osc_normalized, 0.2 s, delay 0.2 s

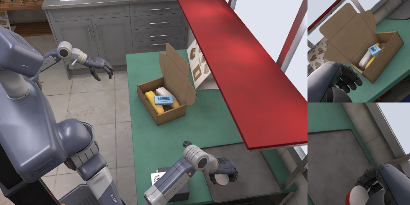R 471 -528 87, -1 -24 -97, 97 -25 5, 43, tips 15 18 124, 21 74 125, 4 76 125, -13 72 122, -27 72 109. L 441 220 171, 20 -16 -97, -74 62 -26, 47, tips 15 -16 125, 21 -78 125, 3 -77 125, -12 -78 122, -28 -80 109. Base. Camera -21 -685 982, 47 52 -72, 73 -68 -1

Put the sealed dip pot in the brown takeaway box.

[0.114, 0.300, 0.051, -0.014, -0.072, 0.109, 0.43, 0.002, -0.009, -0.001, 0.000, 0.000, 0.000, 0.000, 0.000, 0.000, 0.000, 0.000, 0.000, 0.000, 0.000, 0.000, 0.000, 0.000, 0.000, 0.000, 0.000, 0.000, 0.03, 0.000, 0.000, 0.000, 0.000, 0.000, 0.000, 0.000, 0.000, 0.000, 0.000, 0.000, 0.000, 0.000, 0.000, 0.000, 0.000, 0.000, 0.000]
